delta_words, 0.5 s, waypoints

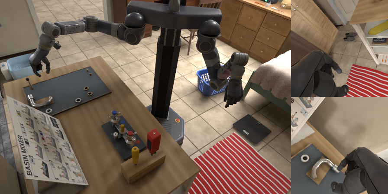R -528 664 848, 0 100 0, -71 0 -70, 17, tips 15 25 125, 15 69 125, 6 44 74, -10 40 66, -21 39 59. L 469 737 735, 0 100 0, 16 0 99, 18, tips 15 -24 125, 15 -69 125, 6 -44 74, -10 -40 66, -22 -39 59. Base. Camera 1693, 3 70 72, 100 -4 0

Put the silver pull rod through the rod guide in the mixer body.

R left 154 down 18 away 81 cw 22 close 1t500500500i500500500m500500499l500500500 L right 0 tipaway 0 close 1t500500500i500501500m500501500r500500500l500500500 B500500500
